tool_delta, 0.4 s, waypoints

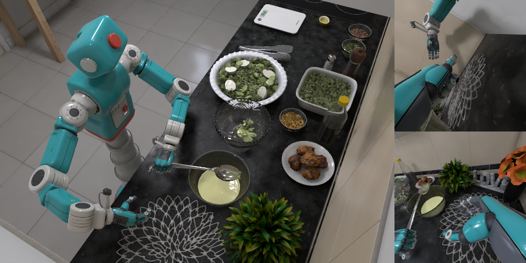R -190 836 350, 41 50 76, 79 23 -58, 41, tips 10 6 82, 14 56 82, 3 56 82, -8 56 81, -18 58 72. L -163 970 504, -8 84 -54, 34 53 78, 0, tips 36 -66 51, 15 -31 37, 3 -30 35, -8 -28 32, -20 -28 31. Camera 1936, -4 82 58, 100 4 0

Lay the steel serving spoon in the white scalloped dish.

R500500500500500500501t500500500i500499500r500500500 L500500500500500500500t500500500i500497499m500497499r500497499l500498499
